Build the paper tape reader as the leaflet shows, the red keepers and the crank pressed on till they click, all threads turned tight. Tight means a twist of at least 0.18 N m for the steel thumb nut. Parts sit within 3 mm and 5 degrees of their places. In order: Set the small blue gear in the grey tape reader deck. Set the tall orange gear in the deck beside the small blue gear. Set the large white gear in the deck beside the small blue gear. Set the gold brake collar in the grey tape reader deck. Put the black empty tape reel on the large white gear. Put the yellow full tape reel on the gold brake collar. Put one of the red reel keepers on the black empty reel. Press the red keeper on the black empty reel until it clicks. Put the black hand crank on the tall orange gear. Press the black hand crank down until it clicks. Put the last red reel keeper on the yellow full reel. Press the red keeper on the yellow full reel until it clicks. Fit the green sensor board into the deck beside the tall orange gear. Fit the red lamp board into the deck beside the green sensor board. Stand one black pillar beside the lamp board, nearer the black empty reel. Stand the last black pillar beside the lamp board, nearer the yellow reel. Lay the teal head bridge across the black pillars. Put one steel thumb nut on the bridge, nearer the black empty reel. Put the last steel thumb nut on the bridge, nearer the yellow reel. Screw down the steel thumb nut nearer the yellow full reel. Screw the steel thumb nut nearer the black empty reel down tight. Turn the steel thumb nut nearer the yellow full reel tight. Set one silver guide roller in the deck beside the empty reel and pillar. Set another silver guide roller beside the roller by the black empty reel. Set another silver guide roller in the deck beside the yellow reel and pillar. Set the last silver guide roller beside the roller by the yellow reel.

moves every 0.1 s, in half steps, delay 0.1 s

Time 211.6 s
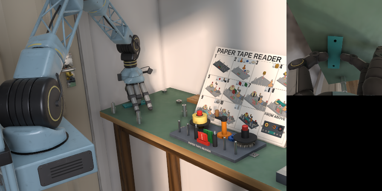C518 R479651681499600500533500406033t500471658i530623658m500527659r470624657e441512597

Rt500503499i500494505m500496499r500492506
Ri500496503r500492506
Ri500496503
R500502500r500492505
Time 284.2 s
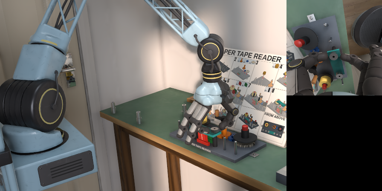C518 R547636552499600500406499465035t500469657i530612667m500527660r470612667e465486563

R500500500500480500500i500510492r500510492
R500500500500442500500i500506495
R500500498500414500500r500504496
R500498500500402500500
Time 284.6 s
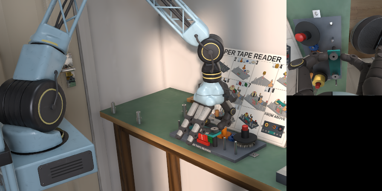C518 R547636552499600500418499442033t500471658i530624657m500527660r470621660e466484561

R500500500500402500500
R500500502500402500500r500503497
R500500500500424502500
R500498500502460501500
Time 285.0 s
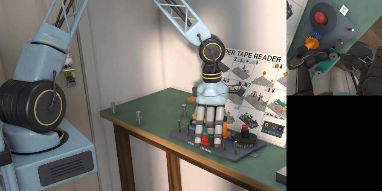C518 R547636552499600500474500403033t500471658i530625657m500527660r470621660e470480552

hold
Rr500503497
Rt500503500m500497501r500504496
Rt500507500m500494501
Rt500510499m500490500
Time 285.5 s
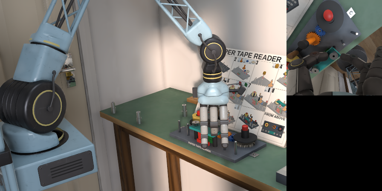C518 R547636552499600501484500401032t500471658i530625657m500527660r470620661e472479549

Rt500507500m500493500
Rt500503497i500497502m500493496r500503497
Rt500509493i500494505m500483489r500500499
Rt500516488i500493506m500473480r500497502
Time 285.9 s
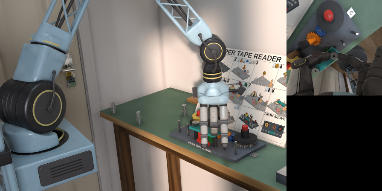C518 R547636552499600501483500401020t500477659i530624658m500520660r470620661e472479549

Rt500518489i500492506m500472481r500495504
R500498500500514498500t500521489i500492506m500470481r500495503
R500498498500536498500i500492506m500469480r500497502
R500498498500554500500i500492505r500498501
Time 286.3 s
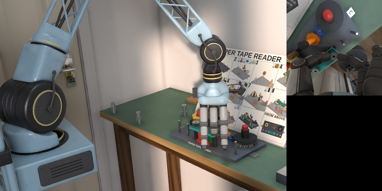C518 R547636552499600501480500402017t500478657i530615665m500518659r470611668e471479549

R500500498500562500500i500492505
R500500498500564500500i500492505r500502499
R500500498500564500500i500492505
R500500498500550500500i500492505
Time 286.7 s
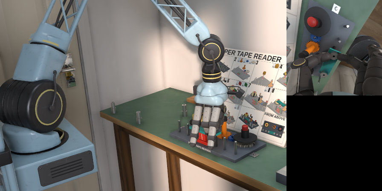C518 R547636553500600501443500418016t500478657i530606671m500518659r470604673e469481555

R500500498500526500500
hold
Ri500499500
hold
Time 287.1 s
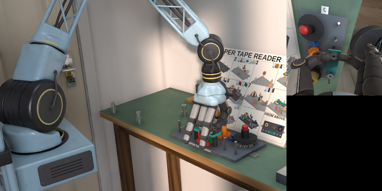C518 R547636553500600501427500432017t500478657i530598676m500518659r470607671e467483558

R500500498500512500500
R500500498500534500500i500498500
R500500498500550500500
R500500498500556500500
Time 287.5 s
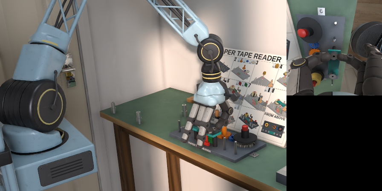C518 R547636553500600501418500443017t500478657i530596676m500518659r470607671e467483559

R499500496500544500500
R499500496500524500500
hold
hold
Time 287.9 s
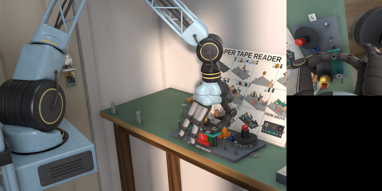C518 R547636553500600501407500464017t500478657i530595676m500518660r470607671e465485563

Rt500516491i500499501m500475485
Rt500506498i500499500m500491496r500501500
Rt500499500i500500499m500499500
Ri500501500m500501500
Rt500499500i500501500
Rt500499500m500501500r500499501
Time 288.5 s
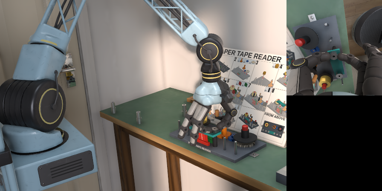C518 R547636552500600500406500465020t500476658i530596675m500520660r470607671e465485563

Rt500497500m500503500r500500501
Rt500493500i500509495m500507499r500505497
R500500500t500492501i500519489m500508500r500509493
Rt500493500i500520488m500506500r500511492
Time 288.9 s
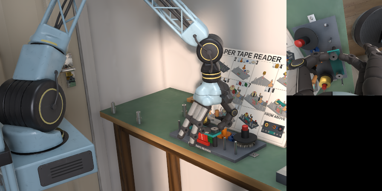C518 R547636552500600500406500465028t500472657i530599674m500524660r470609670e465485563

Rt500498500i500518488m500502500r500508494
Rt500501500i500511492
Ri500508494r500505496
Ri500505496r500505496
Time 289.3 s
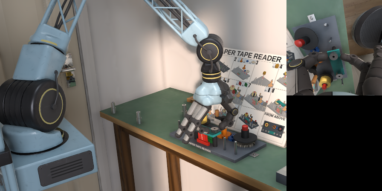C518 R547636552500600500406500465035t500469657i530620660m500527660r470616664e465485563

Rr500505496
Rr500505495
Ri500501499r500504496
Rr500504496
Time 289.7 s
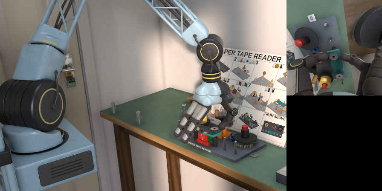C518 R547636552500600500406500465034t500470658i530624658m500527660r470621661e465485563

hold
hold
R500502500
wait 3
R499482502500494500500
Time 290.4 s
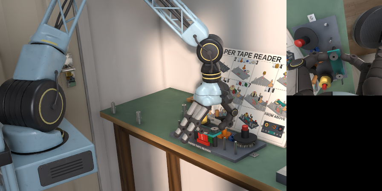C518 R547636552500600500406500465034t500470658i530625657m500527660r470620661e465485563

R500466506500484500500
R501460510500474500500
R501468512500468500500
R501474514500464500500
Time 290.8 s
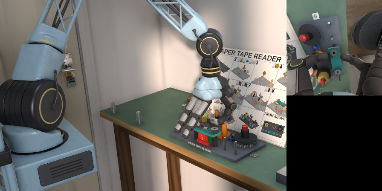C518 R547631553500600501410500456034t500470658i530625657m500527660r470620661e462482561

R500474515500464500500
R498476517498464500500
R495480520500464500500
R487488522500462500500
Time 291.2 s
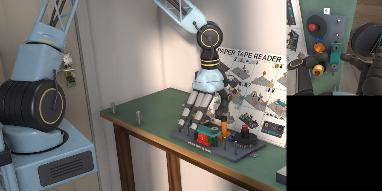C518 R547626556500600500424500435034t500470658i530625657m500527660r470620661e460479557

R483496521500464500500
R481504521500464500500
R479508522500464500500
R480510519500464500500
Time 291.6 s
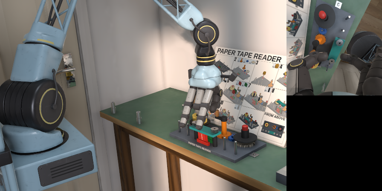C518 R544624561500600500444500417034t500470658i530625657m500527660r470620661e459476554

R480512519500464500500
R478512520500464500500
R480510518500464500500
R478508518500464502500
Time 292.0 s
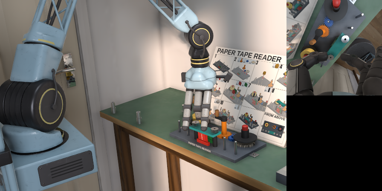C518 R540627565500600500468500405034t500470658i530625657m500527660r470620661e458475553

R478510518500464502500
R480514518500470500500
R482518517500478500500
R488514511500488500500
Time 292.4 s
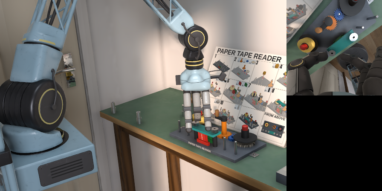C518 R536629569500600500492500400034t500470658i530625657m500527660r470620661e458475551

hold
hold
hold
R502508500
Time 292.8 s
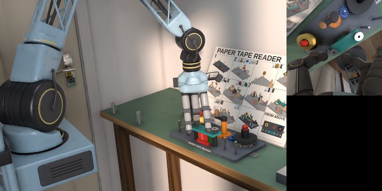C518 R534631570500600500497500400034t500470658i530625657m500527660r470620661e458475552

R502518500
R502524500
R502522500
R500516498
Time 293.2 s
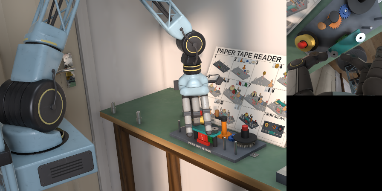C518 R534634570500600500497500400034t500470658i530625657m500527660r470620661e460477553

R500510500
hold
hold
Rt500502500m500499500r500504496
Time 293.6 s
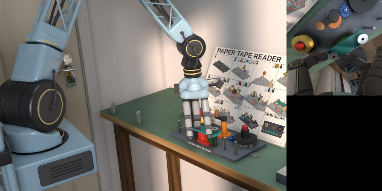C518 R534636570500600500497500400034t500470658i530625657m500527660r470620661e462478554

Rt500505500m500495500
Rt500509500m500492500
Rt500511500m500489500
Rt500499500m500499500
Rt500503497i500497503m500492495r500503497
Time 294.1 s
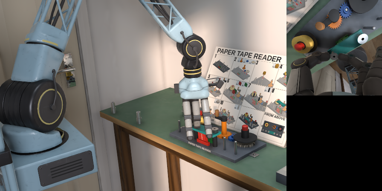C518 R534636570500600500497500400021t500477659i530625657m500521661r470620661e462478554

Rt500511492i500493506m500479487r500500499
Rt500519488m500469479r500497503
R500498500500506500500i500492506m500471481r500495504
R500498500500532500500t500520489i500492506m500469480r500495504
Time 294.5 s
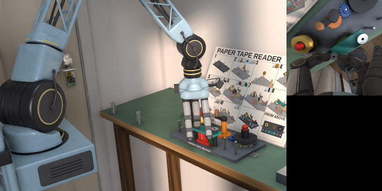C518 R534636570500600500497500400018t500477656i530618662m500519658r470616665e462478554

R498498500500562500500i500492506r500494504
R498498500500578500500t500520489i500492505m500469480
R498500500500576500500i500492505r500497502
R498500500500548500500i500492505m500468479
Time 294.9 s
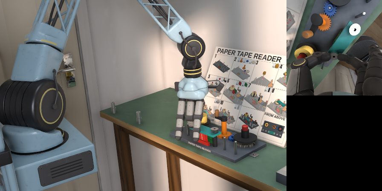C518 R534636570499600500456500410017t500478657i530609669m500518659r470606671e459479558

R500500500500520498500i500492505r500502498
Ri500493504m500469479
R500500500500500500500
R500500500500504500500
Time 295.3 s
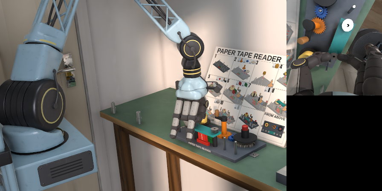C518 R534636570500600500443500418017t500478657i530600674m500518659r470603673e457480561

R500500500500522500500
R500500500500542500500i500498501
R500500500500552500500
R500500500500550500500
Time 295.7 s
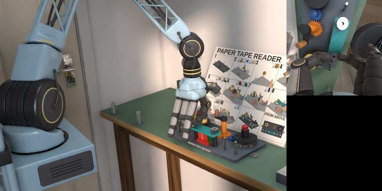C518 R534636570500600500428500430017t500479657i530598675m500518659r470602674e456481563

R500500500500534500500
hold
hold
hold
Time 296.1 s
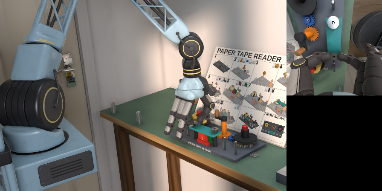C518 R534636570500600500417500445017t500478657i530598676m500518659r470602674e454483566

Rt500510495m500482491r500503498
Rt500499500m500499500r500501500
Rm500500501
Rt500499500m500501500
Rt500499500
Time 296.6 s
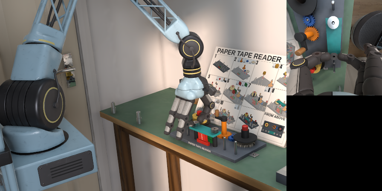C518 R534636570500600500417500445020t500477657i530598676m500520660r470602674e454483566

Rt500499500i500502499m500501499
Rt500495500i500506497m500505499r500505497
Rt500492501i500515491m500508500r500513491
Rt500492501i500516490r500511493
Rt500497501i500515490m500503501r500514490
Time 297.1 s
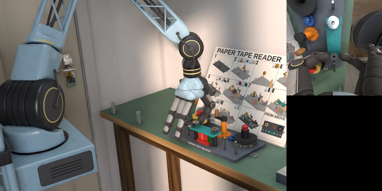C518 R534636570500600500416500445030t500472657i530607671m500526660r470610669e454483566

Ri500513490r500512490
Ri500510492
R500500500500478500500t500501500r500508493
R500500500500440500500i500504497r500505496
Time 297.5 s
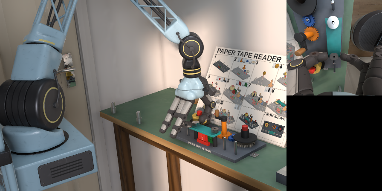C518 R534636570500600500417500444034t500470658i530622659m500527660r470619662e454483566

R500500498500408500500r500505496
R500500498500396500500
R500500500498412500500
R500498500500452500500i500502498
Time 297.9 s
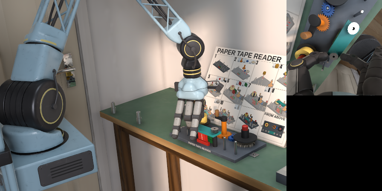C518 R534636570500600500466500406034t500470658i530623659m500527660r470623658e458479559

Rr500502498
R500500500500500500500
Rt500503500i500502498m500496500r500502498
Rt500507500m500493500
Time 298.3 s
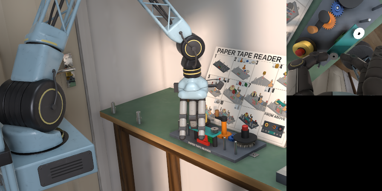C518 R534636570500600500478500402033t500470658i530623659m500527660r470623659e460478556

Rt500510500m500490500r500502498
Rt500511500m500494500
Rt500504500m500498499
Rt500503496i500501499m500488493r500501499
Rt500510492i500498502m500475485r500498502
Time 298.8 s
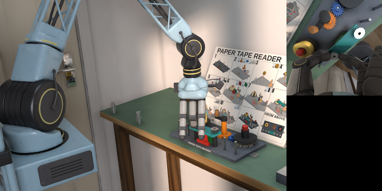C518 R534636570500600500478500403020t500478659i530622659m500521661r470622659e460478556

Rt500517487i500494505m500466476r500494505
R500498500500510500500t500517489i500492506m500469478r500492507
R500498500500530500500t500520489i500491506m500467478r500491506
R500498500500546500500i500494504r500493505
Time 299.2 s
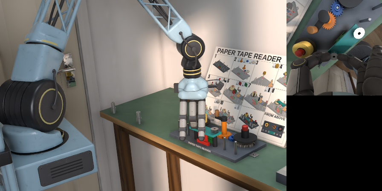C518 R534636570500600500476500403017t500478657i530616665m500518659r470616664e460479557

R500498500500554500500i500498501r500493505
R500498500500546500500r500492505
R500498500500526500500i500503498r500495503
Rr500499500
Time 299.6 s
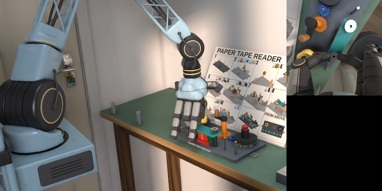C518 R534636570500600501446501416017t500478657i530604673m500518660r470607671e457480560

Rt500520488r500498501
Rr500496502
R500498500498512500500
R500498500498532500500
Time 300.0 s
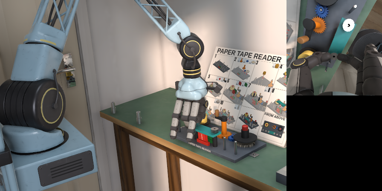C518 R534636570500600501444501417017t500478657i530604673m500518660r470602673e457480560

R500498500500550500500r500497501
R500498498500558500500
R500498498500548500500t500511494i500502499m500480489r500499500
R500498498498526500500t500501499i500501500m500497499r500502499
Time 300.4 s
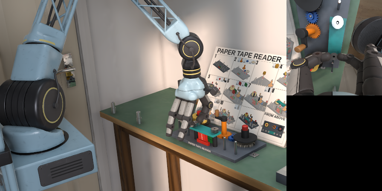C518 R534636570501600501420501440017t500478657i530604673m500518660r470599675e455482564

Rt500499500m500500501
R502500500m500501500
Rt500500499
Rt500499500m500500499
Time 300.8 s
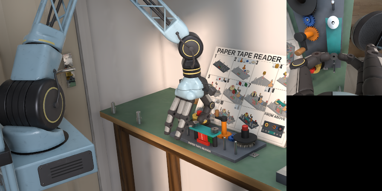C518 R534636570500600500417500445021t500476658i530604673m500520661r470601674e453483566

Rt500496500i500502499m500504499r500502499
Rt500491501i500509494m500509499r500513492
Ri500515489m500509499r500516490
Rt500496501i500511492m500505500r500516489
Rt500501500m500501500r500513490
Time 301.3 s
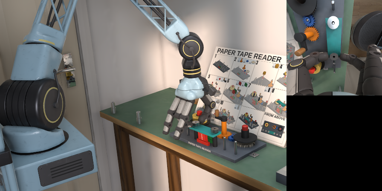C518 R534636570500600500416500445034t500470658i530611668m500527660r470610668e454483566

Rt500502500i500505496m500499500
Rt500501500i500505496r500506495
Ri500505496
Ri500505496
